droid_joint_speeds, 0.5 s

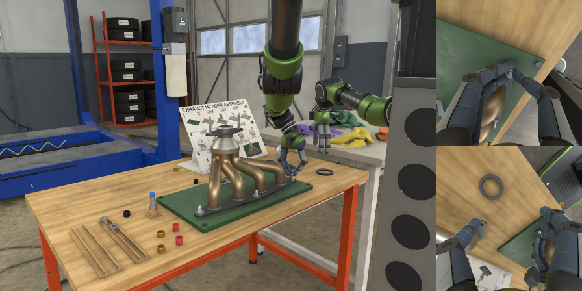R joints 20 -15 117 -14 -64 -159, 402 -366 131, 0 0 -100, -77 64 0, 100, tips 0 -59 145, 12 58 147, -12 58 146. L joints -46 37 36 35 -96 59, 405 -209 60, -2 2 -100, -97 -26 2, 7, tips 0 14 145, 12 -9 147, -12 -9 147. Torso joints 689. Base. Camera -311 693 453, 76 -60 -25, -62 -78 -1

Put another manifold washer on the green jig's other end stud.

[0.00, 0.00, 0.00, 0.00, 0.00, 0.00, 0.20, 0.000, 0.000, 0.000, 0.000, 0.000, 0.000, 0.000, 0.000, 0.000, 0.00, -0.01, 0.02, 0.00, -0.01, 0.01, 1.00, 0.000, 0.000, 0.000, 0.000, 0.000, 0.000, 0.000, 0.000, 0.000, 0.000, 0.000, 0.000, 0.000]
